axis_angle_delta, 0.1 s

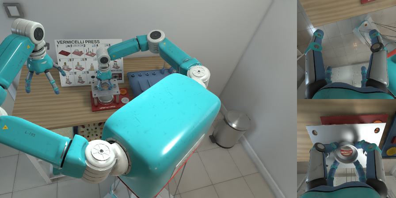R 513 -121 135, 0 0 -100, -98 -19 0, 53, tips 0 -33 122, 33 0 123, 0 33 123, -33 0 123. L 449 207 409, 0 0 -100, 0 -100 0, 126, tips 0 73 123, 73 0 123, 0 -73 123, -73 0 123. Base. Camera -186 401 973, 39 -56 -73, -73 -67 12

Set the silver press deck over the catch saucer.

right position: 0.0 0.0 -0.8; rotation: 0.34 -0.93 0.12 0.1; gripper: 3.8; thumb: 0.0 2.8 -1.3; index: -3.8 0.0 -2.0; middle: 0.0 -3.9 -2.1; ring: 3.8 0.0 -2.0
left position: 0.0 0.0 0.0; rotation: -0.05 -1.00 0.00 0.1
base: 0.0 0.0 0.0
